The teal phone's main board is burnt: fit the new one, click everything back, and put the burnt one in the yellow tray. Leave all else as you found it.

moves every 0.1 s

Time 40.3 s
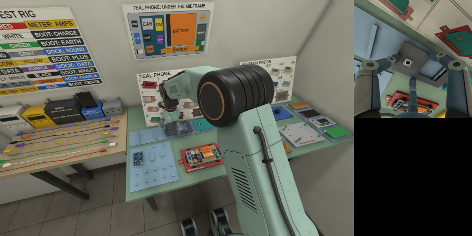C546 R493639369501600501597498525072t500461646i540523647m459523647e526535301 E486546

hold
R500503499t500503499i488497498m512497498
Rt500501500i500500501m501500500
Rt500498500i502501500m498501500
Rt500495501i504502500m496502500
Rt500485501i510506500m490506500
Rt500481501i511507500m489506500
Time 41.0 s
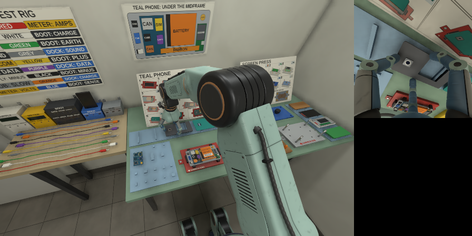C546 R493639369501600500597499525079t500458647i544524647m456525647e526535301 E486546

Rt500480499i510506499m491506499
Rt500491499i502502499m499501499
R500499500t500499500i498499500m502499500
R500497500t500503500
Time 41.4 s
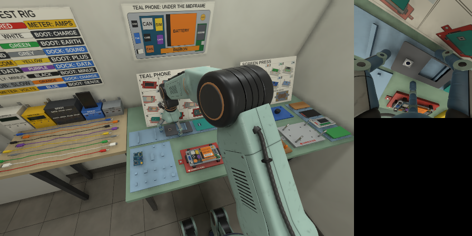C546 R493639369501600500597499525103t500440646i551530646m449529646e526535301 E486546

R500494500t500503500m502499500
R500492500t500502500
R500493500
R500496500
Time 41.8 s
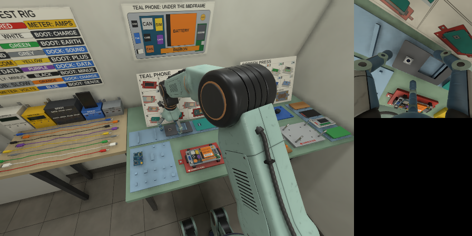C546 R493637369501600500597499525096t500444647i549528647m451528646e526534300 E486546

hold
hold
hold
R501494500t500510500i490494500m511494500
R502488499500498499500
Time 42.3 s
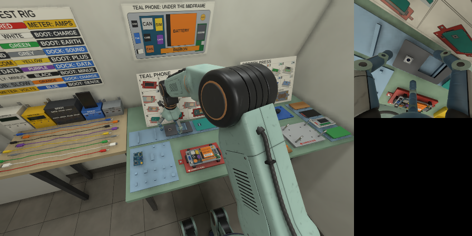C546 R493635369501600500597499525093t500445647i547527647m453527646e527533299 E486546

R510486492500494499500t500509500i490494499m511494498
R518488486499490499500t500509495i495497498m504497499
R522493483498486499500t500504498i495497496m504497495
R522498483498483499500t500505496i496498495
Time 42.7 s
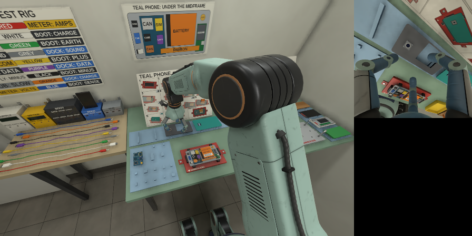C546 R500630364503600499592498538069t500458644i537521645m463521645e530528295 E486546

R521500483499483499500t500506500i491495498m509495498
R521500483499483499500t500502499i499500500m501500500
R522500483498482498500t500500499i501500500m500501500
R522500484498482498500
